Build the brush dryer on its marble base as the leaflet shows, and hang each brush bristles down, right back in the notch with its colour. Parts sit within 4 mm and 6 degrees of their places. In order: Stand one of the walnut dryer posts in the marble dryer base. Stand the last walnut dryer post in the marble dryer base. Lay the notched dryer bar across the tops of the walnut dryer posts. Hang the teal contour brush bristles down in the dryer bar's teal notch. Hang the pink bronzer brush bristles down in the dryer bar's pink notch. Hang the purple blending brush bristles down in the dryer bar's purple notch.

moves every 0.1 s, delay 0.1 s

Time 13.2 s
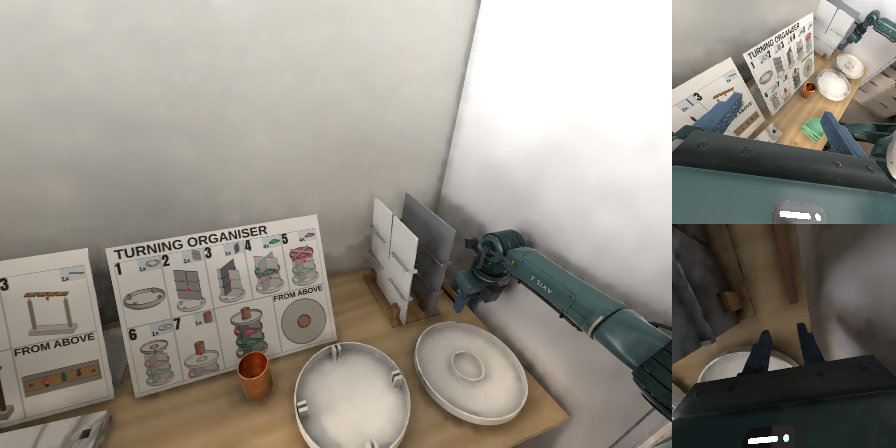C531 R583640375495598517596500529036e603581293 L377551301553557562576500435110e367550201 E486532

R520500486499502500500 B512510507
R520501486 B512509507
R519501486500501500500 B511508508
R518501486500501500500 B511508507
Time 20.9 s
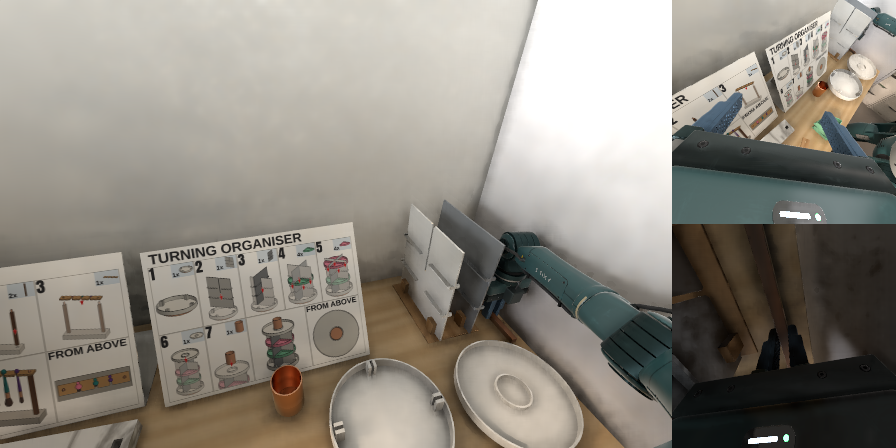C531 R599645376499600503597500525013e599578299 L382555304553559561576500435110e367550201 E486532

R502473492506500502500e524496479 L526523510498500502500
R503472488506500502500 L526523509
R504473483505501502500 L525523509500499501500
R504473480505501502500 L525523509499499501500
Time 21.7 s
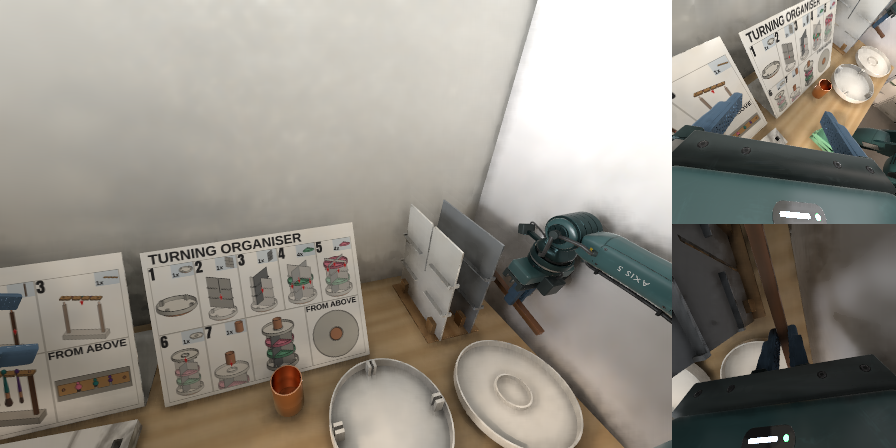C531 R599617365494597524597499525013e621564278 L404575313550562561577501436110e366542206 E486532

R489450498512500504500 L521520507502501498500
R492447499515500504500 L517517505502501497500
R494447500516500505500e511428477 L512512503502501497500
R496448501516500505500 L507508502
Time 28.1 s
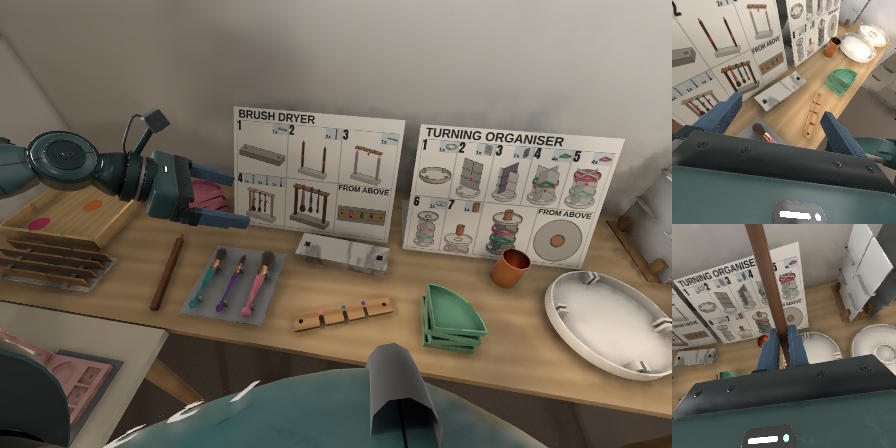C546 R625561321505563577600503491013e627514204 L458581345574557535543500410110e370531270 E510546

R478529516503484507500
R473530517506484507500
R469531517509484507500
R465532518511486507500
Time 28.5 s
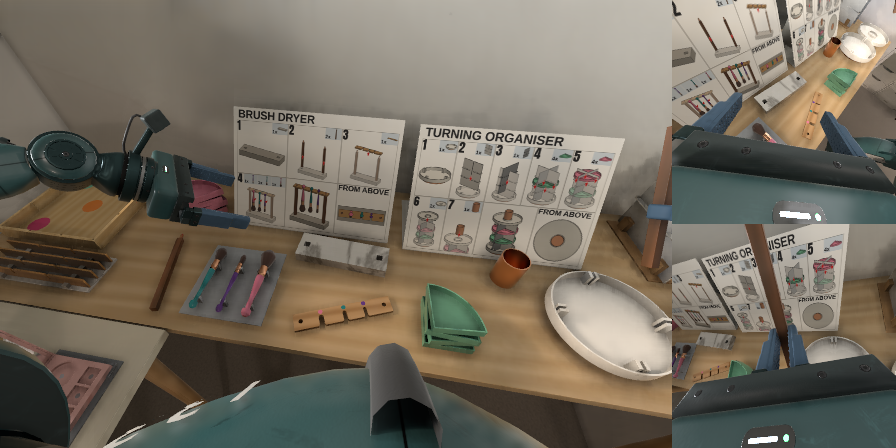C546 R613575328479556580598513516013e632528211 L458581345574558535543500410110e370531270 E510546

R462532519513488507500
R459531518514491507500
R458528518514494506500
R457527518514498504500
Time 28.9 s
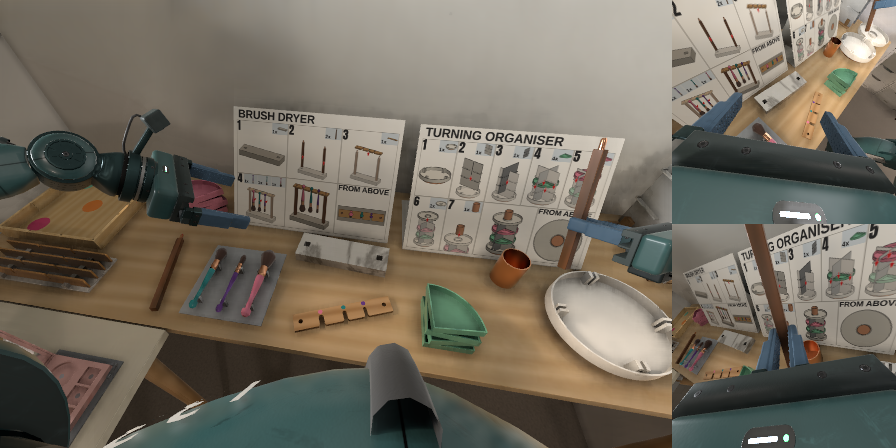C546 R596589337463536586593518533013e633547220 L458581345574558535543500410110e370531270 E510546

R457524518513502502500
R459519516511505501500e492532526
R462514514509506500500
R462514514507509499500
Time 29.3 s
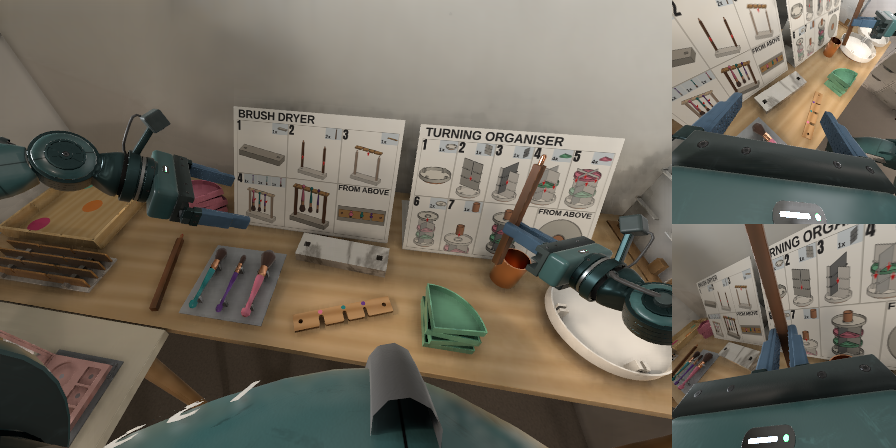C546 R578598344468520593594514530013e630563231 L458581345574558535543500410110e370531270 E510546

R458512516506513497500
R455511516504516495500
R455509516502517494500
R455506515500517493500
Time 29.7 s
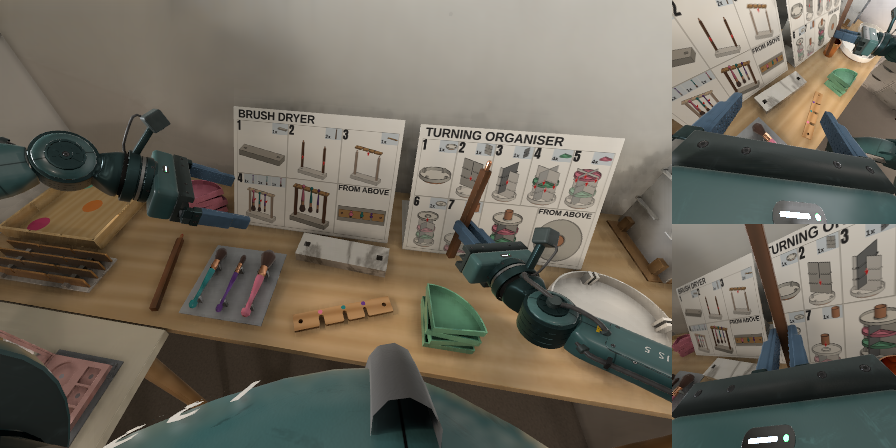C546 R558603351490515598599507509013e618579249 L458581345574558535543500410110e370531270 E510546

R456504514498517492500
R456504513496517491500
R453505514496516491500
R455506514496512492500
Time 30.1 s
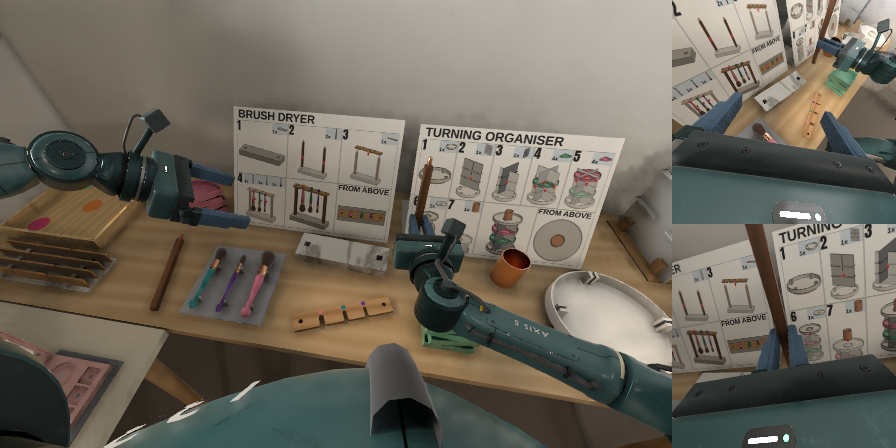C546 R538606358518520596598493483013e593593267 L458581345574558535543500410110e370531270 E510546

R462507512498507493500
R471507511500503495500
R480507509501501497500
R488506506
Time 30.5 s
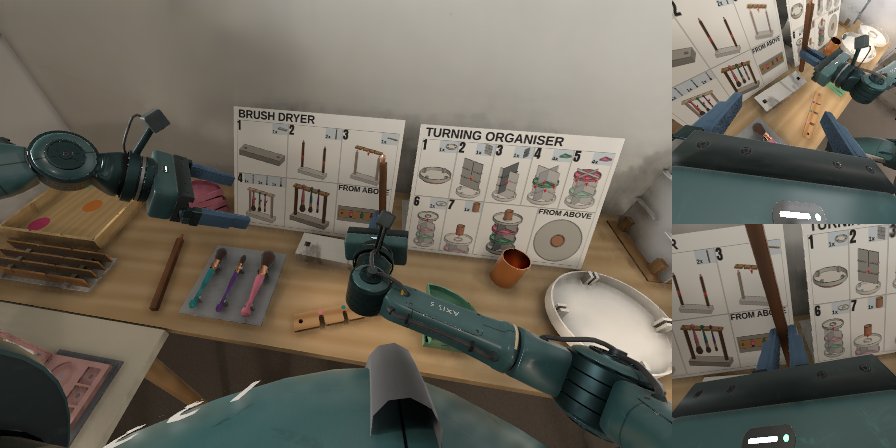C546 R525609363526519595596485476013e576595275 L458581345574558535543500410110e370531270 E510546

R495503502500499499500
hold
R500500500
hold
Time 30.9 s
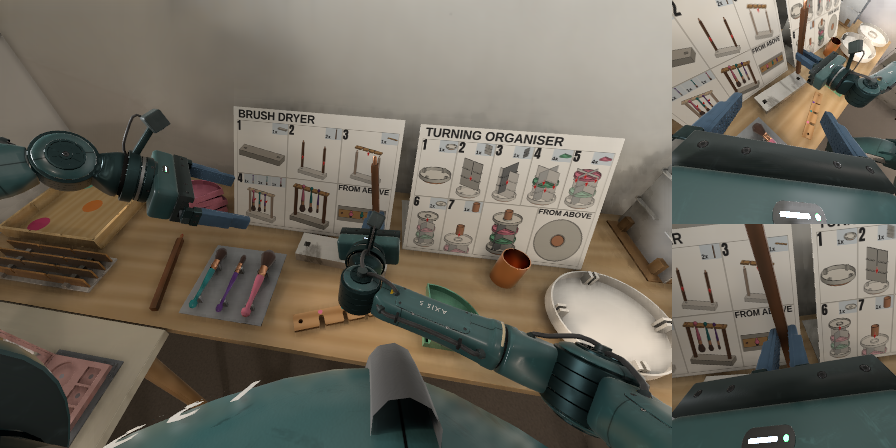C546 R523610363526519595596484477013e574595275 L458581345574558535543500410110e370531270 E510546

R501503498
R504510494499500500500
R505514492
R504511494
R502508497499500500500
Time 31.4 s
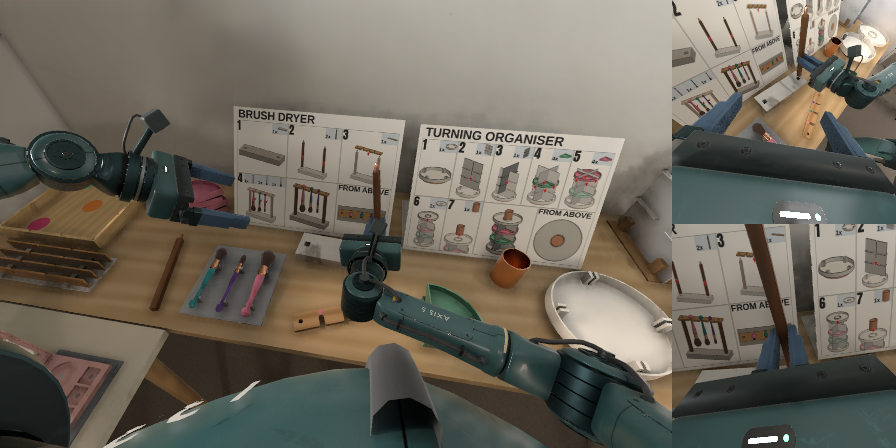C546 R525614361526520595596484477013e576597273 L458581345574558535543500410110e370531270 E510546

R501508499
R500508500
R500507500
R500505500
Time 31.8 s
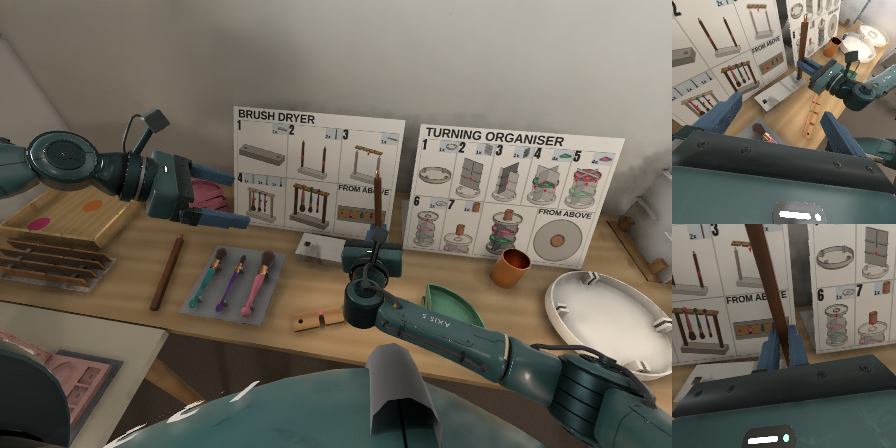C546 R525618360526521594596484477013e576598272 L458581345574558535543500410110e370531270 E510546

hold
hold
R500502500
R500504500
R499504500500500501500
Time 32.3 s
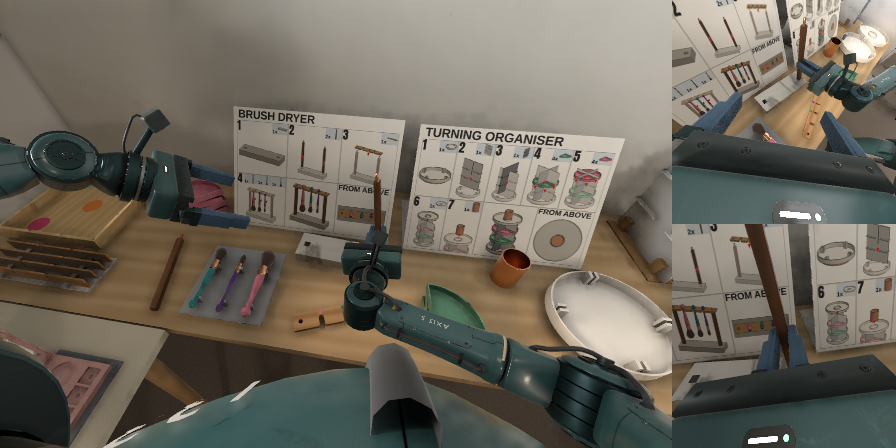C546 R525619360526520594596483477013e575598272 L458581345574557535543500410110e370531270 E510546

hold
hold
R500502500
R501501501
R501501503
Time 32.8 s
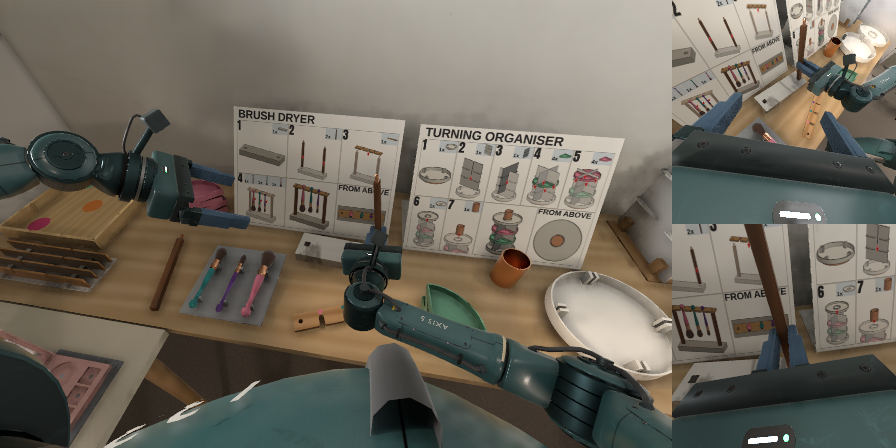C546 R525619360526520594596484477013e575598272 L458581345574558535543500410110e370531270 E510546

R501501504
R501501505
R500501505
R497501504
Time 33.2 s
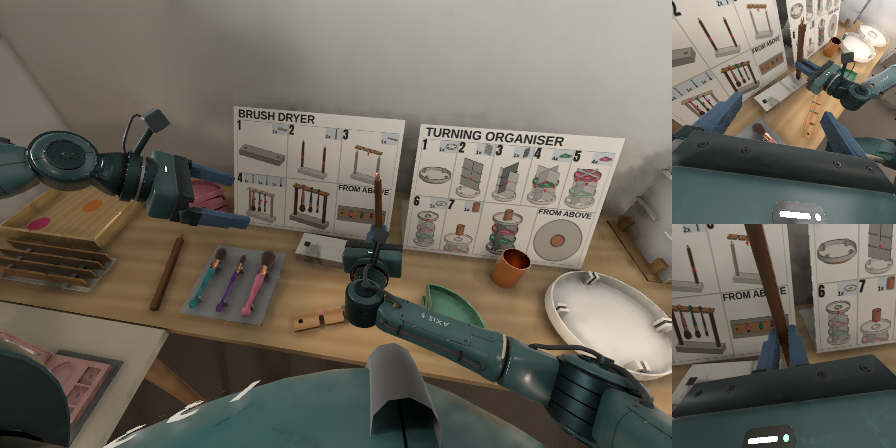C546 R526619362526521594596484477013e575597272 L458581345574558535543500410110e370531270 E510546

R495501503
R496501500505499502500
R499501497508499505500
R500501496509499507500
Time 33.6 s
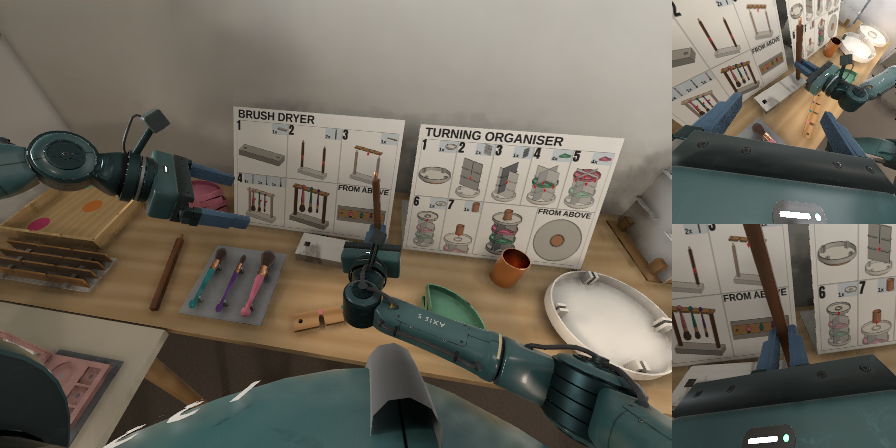C546 R526619362526516595596486476013e575598272 L458580345574558535543500410110e370531270 E510546

R500502495510499507500
R501504492511499507500
R502506491511499507500e503504494
R500504494
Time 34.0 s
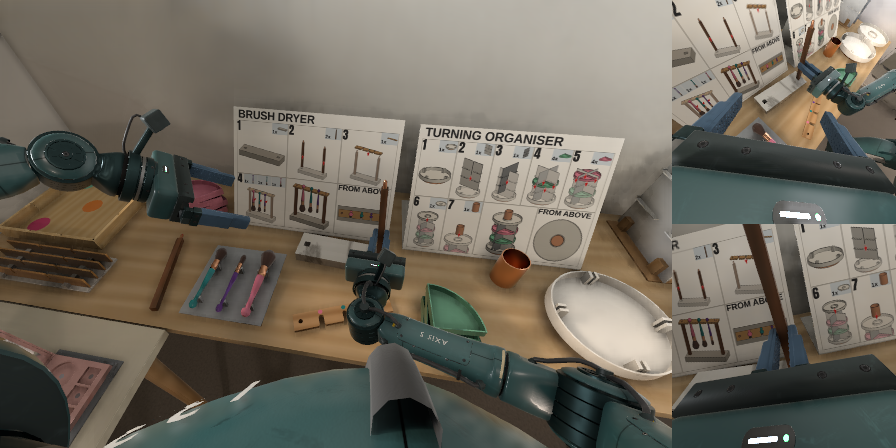C546 R527620358525502597597497475013e576600269 L458580345574558535543500410110e370531270 E510546

R498502497502499503500
hold
hold
R497504499
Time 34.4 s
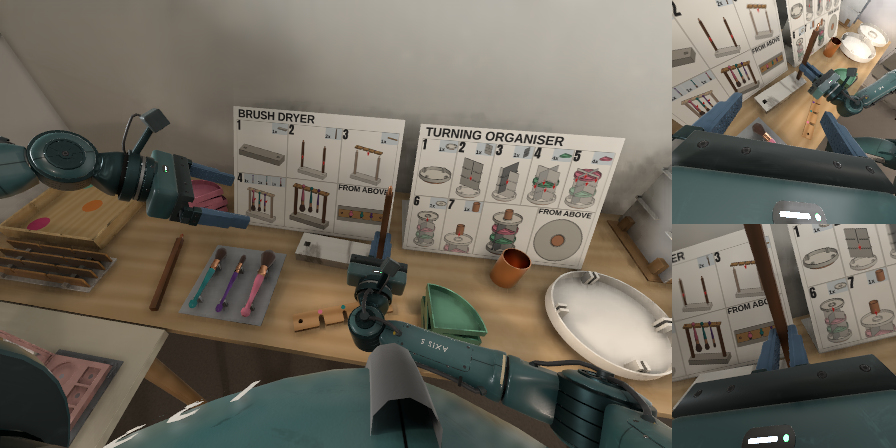C546 R528620358525501597597499475013e576600268 L458580345574558535543500410110e370531270 E510546

R498507498
R498509498
R497509498
R497506498
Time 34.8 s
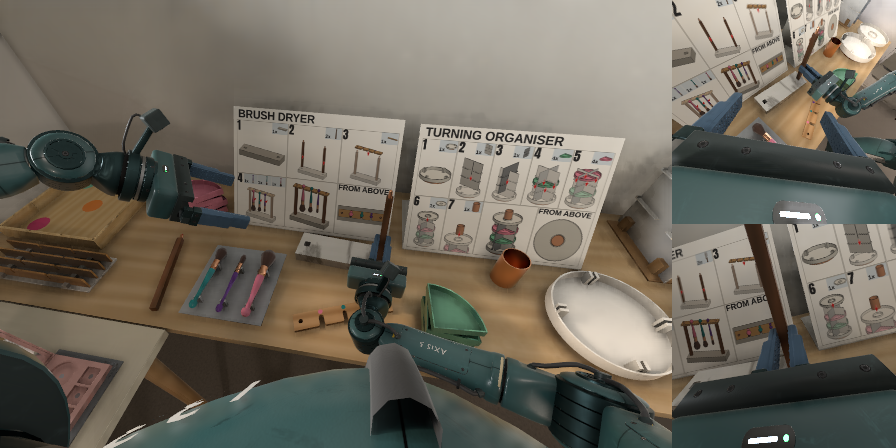C546 R528623358525500597597499475013e575601268 L458580345574558535543500410110e370531270 E510546

hold
hold
R498504498498499501524
hold
hold
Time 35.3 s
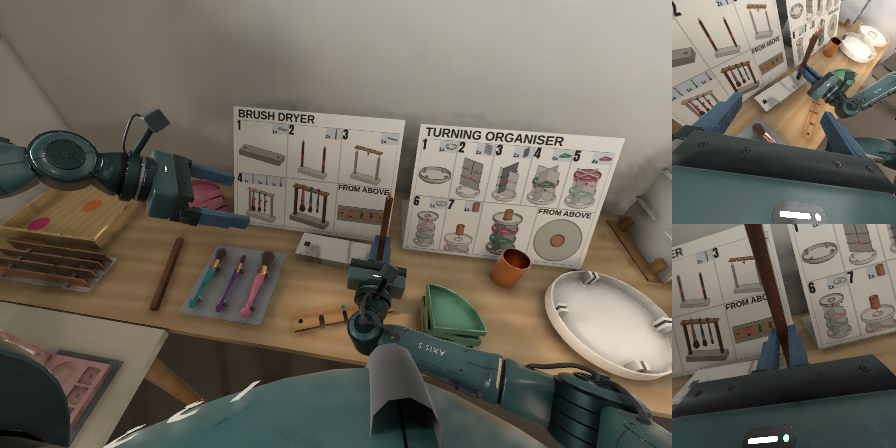C546 R527624357524500597597499476017e575601268 L458580345574558535543500410110e370531270 E510546

hold
R500500501
hold
hold
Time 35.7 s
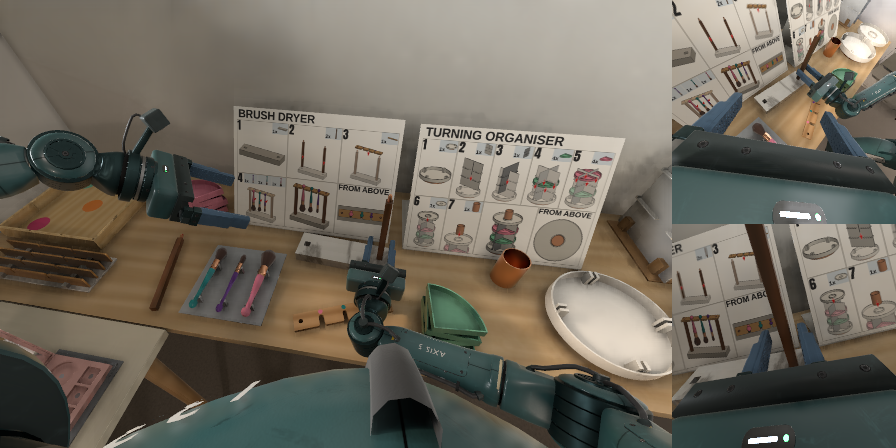C546 R527624357524501597597499476037e575601268 L458580345574558535543500410110e370531270 E510546

hold
hold
R498500490 L487507489505504501460
R496499480 L474515479510509503460
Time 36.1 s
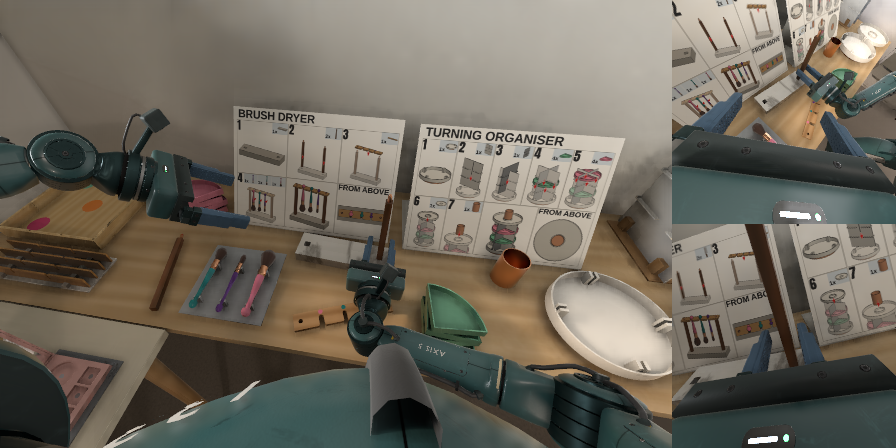C546 R527624357524501597597500476037e575601267 L457581344574558535542501409110e369535266 E510546

R495497472499501500500 L469522479512512503460
R500493472497502500500 L470528484511514504460
R516481481491505500500 L471532490510516505460e502524483
R531469492486507500500 L473532494510517505460e502511495
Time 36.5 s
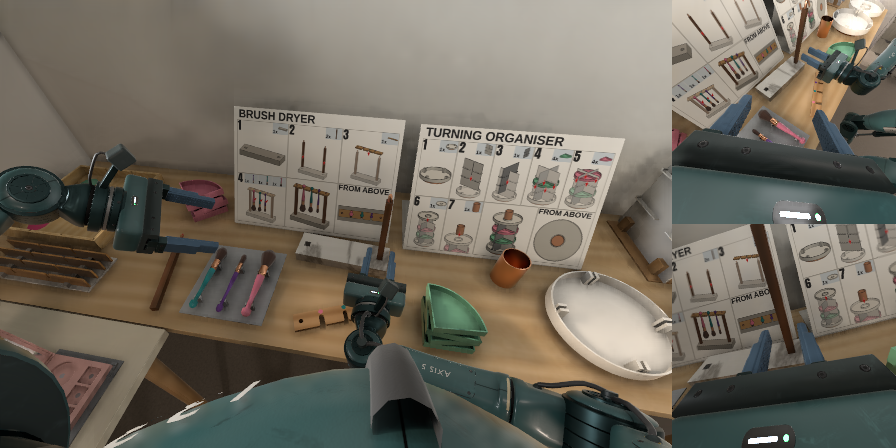C546 R527622345526506596597498474037e580603262 L444592336577556530524519405077e368555252 E510546

R541466498485507500500 L474531498509517505468e501503505
R546469500485508501500 L475530501507517505500
R550475500485508502500 L476526503507517506500
R552480501487507502500 L476522505506517507500
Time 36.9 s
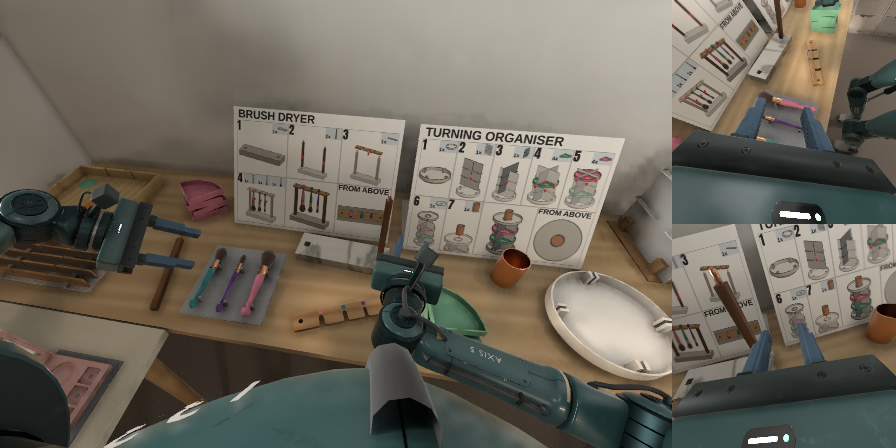C546 R545608344536528589593493464037e593597261 L432605336579559517497532405041e369555257 E510546

R554485500489507502500e532479494 L477520505505517507500
R554489499491507503500 L480518506504517507500
R554490497493508504500 L482516506504518508500
R555490494494508505500 L482514506504518508500
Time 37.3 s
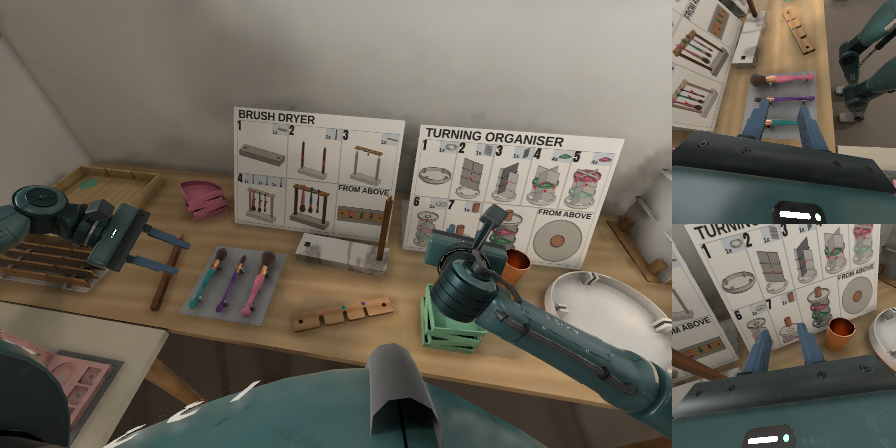C546 R569602343544543579589491456037e607588257 L422614338575566501469537412040e373565265 E510546

R554489490495509506500 L483513506503517508500
R552489488497509506500 L484512506502516509500
R546489490498507506500 L485511506503516509500
R539489493498504506500 L486511506503517509500
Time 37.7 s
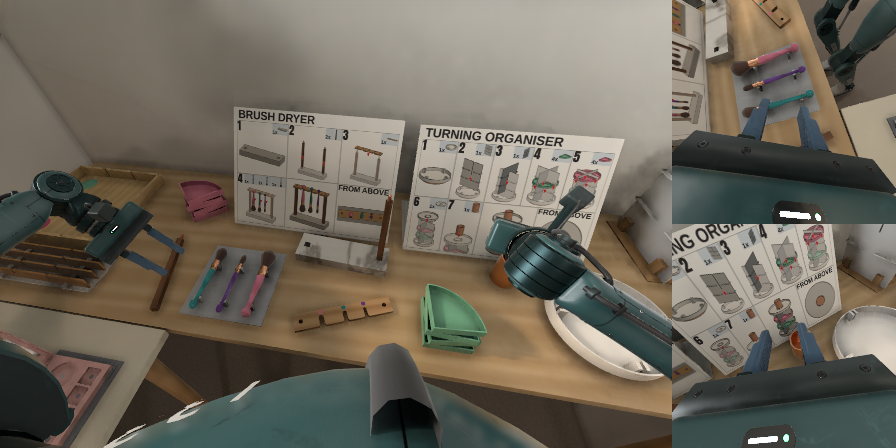C546 R592597339549552570584496445037e619579247 L415619340564575486443535426040e379570274 E510546

R529491496498502505500 L487512506502517510500
R519495498498501503500 L488511507502516510500
R509498499 L489511507502516510500
L489511506502517510500
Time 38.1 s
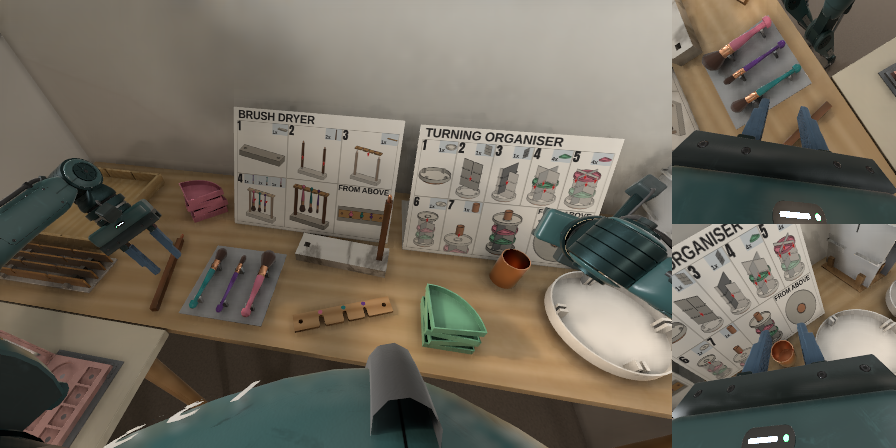C546 R604593337547557567582499443037e624573242 L409624343547584474422527444040e385571284 E510546

L490511506503517510500
L490511506502516510500
L491511507502515510500
L492511507502516510500
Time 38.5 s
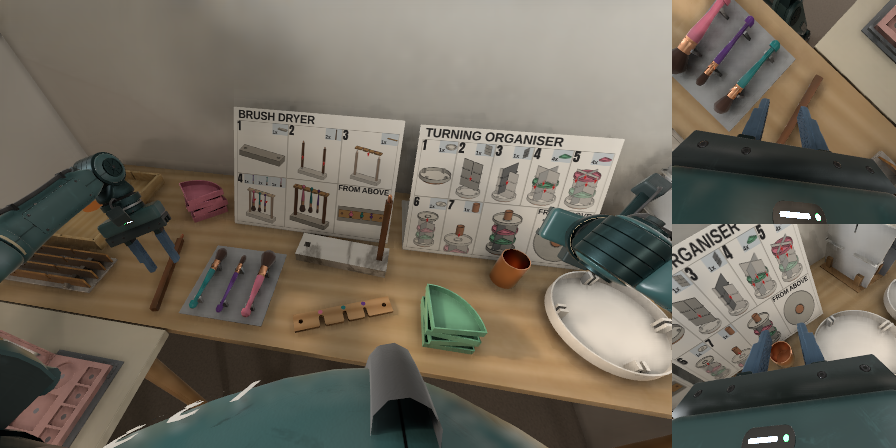C546 R604593337547557567582499443037e624573242 L404629346526591467407515467040e390571290 E510546

R500500500500500501500 L492510506502515510500
L493508505502513508500
L495506504501509506500
L497504503501506504500
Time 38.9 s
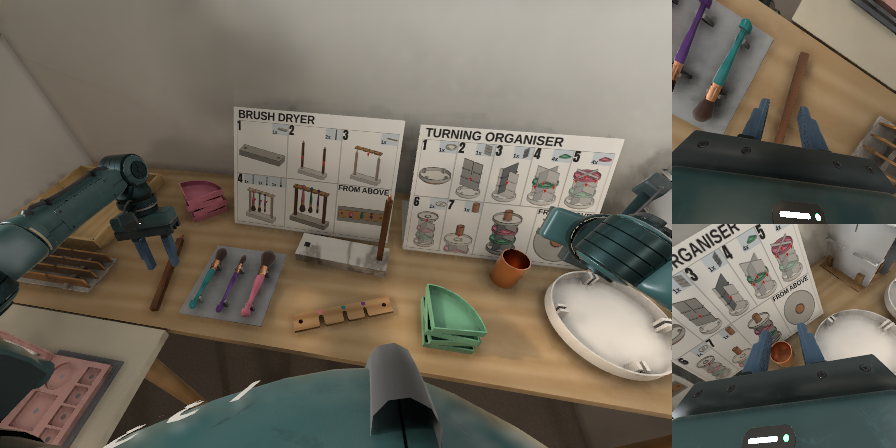C546 R604593337547558567582500443037e624573242 L401633348507594466401503488040e393572293 E510546

hold
hold
L499500500500500500500
hold
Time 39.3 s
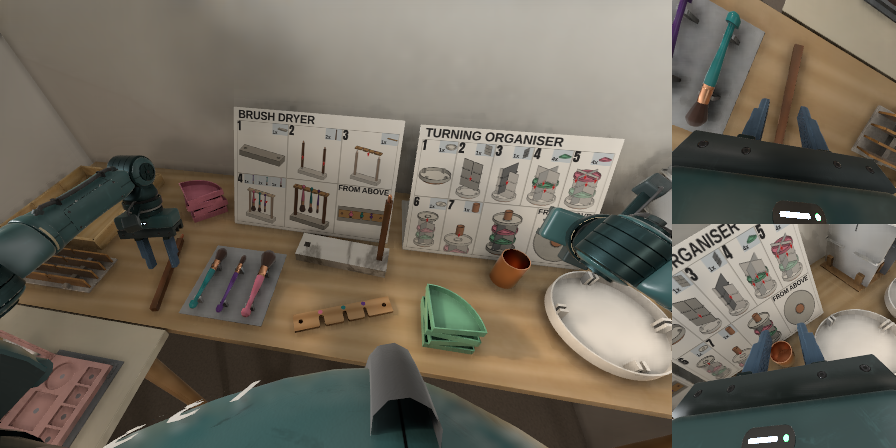C546 R604593337547558567582500443037e624573242 L401634349503594466400500491040e393572293 E510546

L500501500
L498507497500499500500
L496513494
L497515494
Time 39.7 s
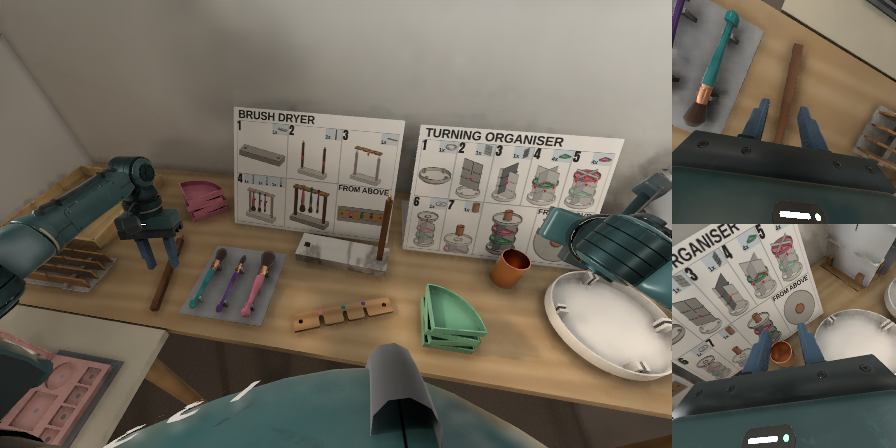C546 R604593337547558567582500443037e624573242 L400636348503594466400500491040e392573292 E510546

L499514496
L500514497
L500513498
L500508499
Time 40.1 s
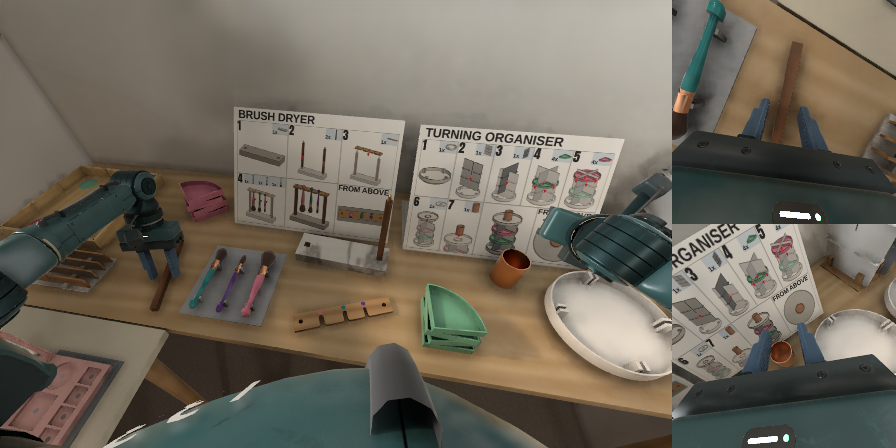C546 R604593337547558567582500443037e624573242 L399642346503594466400500491040e393574292 E510546

L500506499
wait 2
L500505499
L500504499499500500460
L500503499
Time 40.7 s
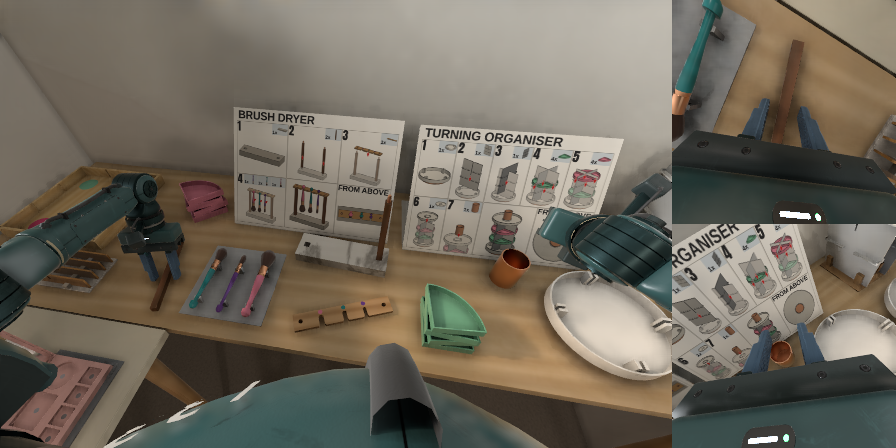C546 R604593337547558567582500443037e624573242 L399642346503594466400500490040e393575292 E510546

hold
hold
hold
hold
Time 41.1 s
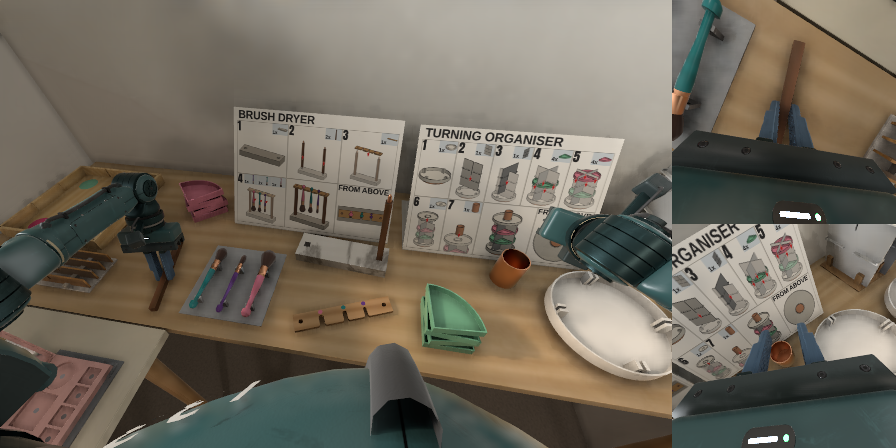C546 R604593337547558567582500443037e624573242 L399642346503594466400500490013e393575292 E510546

L501502500
L501495501
L501487502
L499481504
L500482503
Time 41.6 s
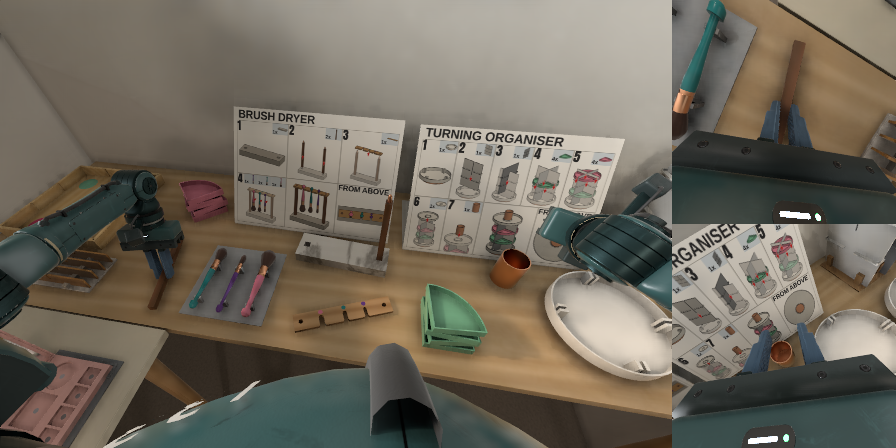C546 R604593337547558567582500443037e624573242 L399639347503594466400500490013e393573292 E510546

L500489502
hold
hold
hold
